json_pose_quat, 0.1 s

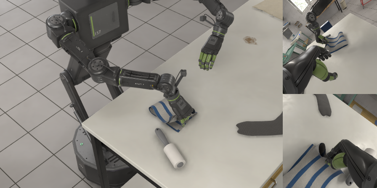R 625 24 53, -35 13 -93, 92 23 -31, 0, tips 15 36 125, 21 50 125, 2 50 126, -12 47 120, -28 86 110. L 523 273 154, 3 -9 -100, -26 96 -9, 60, tips 15 -9 124, 21 -84 125, 4 -85 125, -12 -85 122, -26 -83 111. Camera 1570 -860 1421, -59 42 -69, 62 78 -6
{"right": {"position": [0.625, 0.024, 0.053], "rotation": [0.179, -0.619, -0.763, 0.059], "gripper": 0.000, "thumb": [0.015, 0.036, 0.125], "index": [0.021, 0.050, 0.125], "middle": [0.002, 0.050, 0.126], "ring": [-0.012, 0.047, 0.120], "little": [-0.028, 0.086, 0.110]}, "left": {"position": [0.523, 0.273, 0.154], "rotation": [0.011, -0.132, 0.990, -0.045], "gripper": 0.060, "thumb": [0.015, -0.009, 0.124], "index": [0.021, -0.084, 0.125], "middle": [0.004, -0.085, 0.125], "ring": [-0.012, -0.085, 0.122], "little": [-0.026, -0.083, 0.111]}}

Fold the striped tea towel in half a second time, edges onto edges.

{"right": {"position": [0.612, 0.024, 0.066], "rotation": [0.176, -0.621, -0.762, 0.044], "thumb": [0.020, 0.074, 0.105], "index": [0.019, 0.027, 0.115], "middle": [0.005, 0.039, 0.120], "ring": [-0.012, 0.047, 0.119]}, "left": {"gripper": 0.040, "thumb": [0.015, -0.021, 0.124], "index": [0.021, -0.072, 0.125], "middle": [0.004, -0.073, 0.125], "ring": [-0.012, -0.073, 0.122], "little": [-0.027, -0.079, 0.109]}}
